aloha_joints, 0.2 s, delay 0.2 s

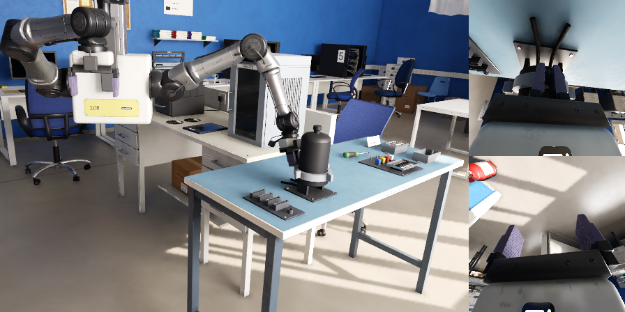R joints 117 1 -100 55 -63 98 -126, 590 32 418, 0 0 -100, 0 100 0, 94. L joints -26 126 -60 99 64 18 75, 237 730 92, 32 16 -94, -46 89 0, 11. Torso joints 370. Base. Camera 1657 226 575, -94 17 -30, 16 99 5
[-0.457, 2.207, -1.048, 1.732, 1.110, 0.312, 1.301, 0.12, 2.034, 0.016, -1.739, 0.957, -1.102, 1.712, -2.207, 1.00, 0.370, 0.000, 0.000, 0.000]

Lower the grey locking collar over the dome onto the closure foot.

[-0.577, 2.082, -1.054, 1.355, 0.739, 0.731, 1.117, 0.00, 2.034, 0.016, -1.739, 0.956, -1.102, 1.712, -2.209, 1.00, 0.370, 0.000, 0.000, 0.000]
